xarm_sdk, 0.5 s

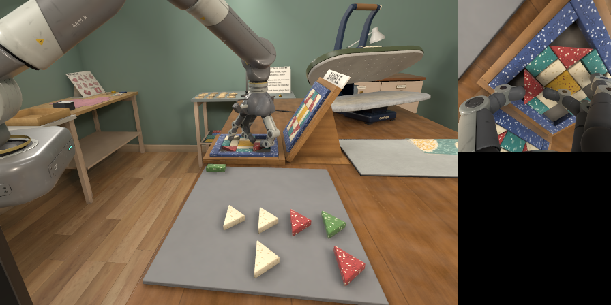R 698 173 41, 0 2 -100, -34 94 2, 31, tips 0 -29 158, 30 110 168, 0 25 160, -30 110 168. Base. Camera 365 -609 340, 26 89 -36, 95 -30 -4
arm.set_servo_cartesian([697.6, 173.5, 41.4, 179.1, 0.4, -160.2])
arm.set_gripper_position(171)
arm.move_thumb(0.0, -29.0, 158.2)
arm.move_index(30.3, 109.8, 168.2)
arm.move_middle(0.0, 24.9, 160.1)
arm.move_ring(-30.3, 109.8, 168.3)
base.move(0.0, 0.0, 0.0)

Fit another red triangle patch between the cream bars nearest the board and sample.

arm.set_servo_cartesian([697.8, 173.3, 32.6, 179.1, 0.4, -160.2])
arm.set_gripper_position(152)
arm.move_thumb(0.0, -27.0, 157.3)
arm.move_index(30.3, 118.2, 162.5)
arm.move_middle(0.0, 23.2, 159.2)
arm.move_ring(-30.3, 117.6, 162.7)
base.move(0.2, 0.0, 0.0)
